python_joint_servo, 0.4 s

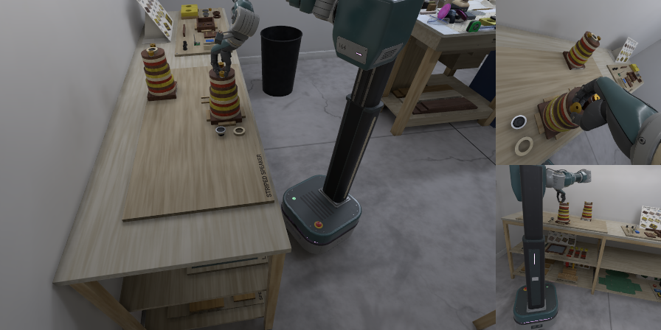R joints 108 55 -111 122 69 -106 135, 468 -257 1098, 1 0 -100, 31 -95 1, 17, tips 14 30 123, 24 62 125, 6 62 125, -10 43 56, -22 42 51. Torso joints 790. Base. Camera 890 631 1584, -36 -60 -71, -85 52 -1
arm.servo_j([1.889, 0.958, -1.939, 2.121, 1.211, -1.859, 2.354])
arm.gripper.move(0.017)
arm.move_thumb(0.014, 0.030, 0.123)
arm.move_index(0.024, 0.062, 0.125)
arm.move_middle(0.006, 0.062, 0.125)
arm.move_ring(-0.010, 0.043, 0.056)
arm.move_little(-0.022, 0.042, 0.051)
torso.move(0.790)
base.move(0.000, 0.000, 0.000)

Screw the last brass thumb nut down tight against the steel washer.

arm.servo_j([1.959, 0.840, -2.046, 1.976, 1.445, -1.902, 2.675])
arm.gripper.move(0.002)
arm.move_thumb(0.019, 0.046, 0.118)
arm.move_index(0.022, 0.054, 0.123)
arm.move_middle(0.006, 0.057, 0.123)
arm.move_ring(-0.010, 0.043, 0.055)
arm.move_little(-0.021, 0.041, 0.052)
